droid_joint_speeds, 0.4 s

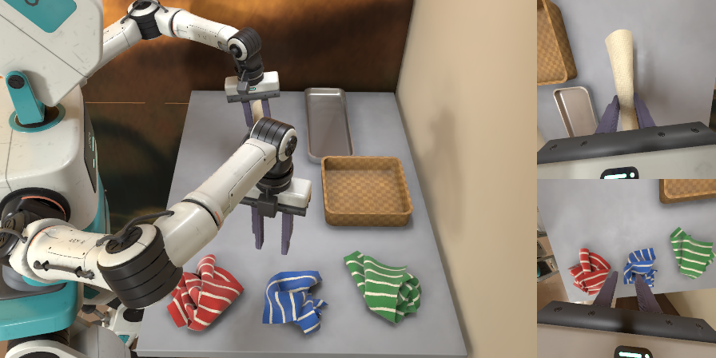R joints 130 45 -119 97 -63 89 -15, 460 -251 152, 0 0 -100, 86 -51 0, 40. L joints 103 35 -95 87 -84 86 -53, 544 173 86, 13 -4 -99, -96 25 -14, 30. Torso joints 302. Base. Camera 283 -880 938, 19 70 -68, 97 -26 0

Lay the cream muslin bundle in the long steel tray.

[0.01, 0.03, -0.01, 0.01, 0.00, 0.01, 0.02, 0.69, 0.10, 0.36, -0.07, 0.47, 0.02, 0.00, 0.24, 0.79, -0.001, 0.065, -0.003, -0.170]
